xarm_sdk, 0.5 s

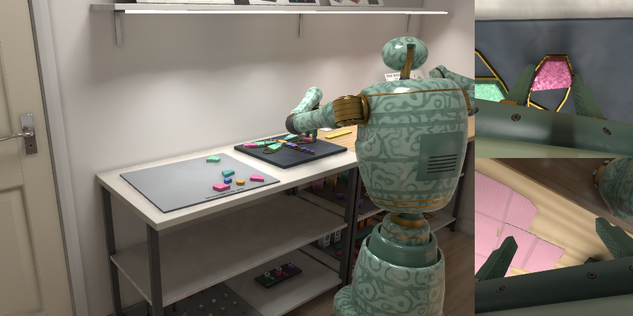R 399 -401 152, 0 0 -100, -87 49 0, 110. L 602 135 41, 0 0 -100, -99 -13 0, 50. Base. Camera -1265 1078 638, 91 -27 -32, -29 -96 0
right.set_servo_cartesian([399.0, -401.1, 152.2, -179.9, 0.2, -119.4])
right.set_gripper_position(850)
left.set_servo_cartesian([602.0, 135.4, 40.5, 179.7, -0.1, -82.7])
left.set_gripper_position(388)
base.move(0.0, 0.0, 0.0)

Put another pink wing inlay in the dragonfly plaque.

right.set_servo_cartesian([399.1, -401.1, 152.2, -179.9, 0.2, -119.4])
left.set_servo_cartesian([602.2, 135.4, 39.9, 179.7, -0.1, -82.7])
left.set_gripper_position(503)
base.move(-0.1, 0.2, 0.0)
